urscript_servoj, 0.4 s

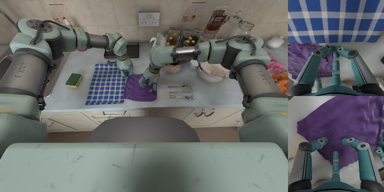R joints 84 21 -104 98 106 -76 69, 479 -25 938, 0 18 -98, 87 49 9, 42, tips 0 -33 148, 23 13 147, -25 13 148. L joints 92 18 -120 75 -97 66 66, 587 108 929, 5 -8 -100, 86 52 1, 0, tips 0 5 148, 7 -4 147, -6 -2 148. Torso joints 467. Base. Head 0 60. Camera 95 0 1486, 50 0 -87, 0 -100 0
servoj([1.4699, 0.3716, -1.8169, 1.7048, 1.8452, -1.3338, 1.2087]) # right
rq_move(179) # right
set_thumb([0.000, -0.033, 0.148]) # right
set_index([0.023, 0.013, 0.147]) # right
set_middle([-0.025, 0.013, 0.148]) # right
servoj([1.6111, 0.3201, -2.1008, 1.3047, -1.6996, 1.1590, 1.1559]) # left
rq_move(255) # left
set_thumb([0.000, 0.005, 0.148]) # left
set_index([0.007, -0.004, 0.147]) # left
set_middle([-0.006, -0.002, 0.148]) # left
set_torso([0.467])
set_base([0.000, 0.000, 0.0000])
set_head([-0.0020, 1.0459])

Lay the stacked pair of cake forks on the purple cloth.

servoj([1.5598, 0.4605, -1.8535, 1.8291, 1.8886, -1.3745, 1.3516]) # right
rq_move(188) # right
set_thumb([0.000, -0.026, 0.147]) # right
set_middle([-0.023, 0.013, 0.147]) # right
servoj([1.5869, 0.3868, -2.0487, 1.3423, -1.6684, 1.0956, 1.0814]) # left
rq_move(154) # left
set_thumb([0.000, -0.030, 0.120]) # left
set_index([-0.033, 0.019, 0.106]) # left
set_middle([0.036, 0.021, 0.102]) # left
set_base([0.000, 0.000, 0.0001])
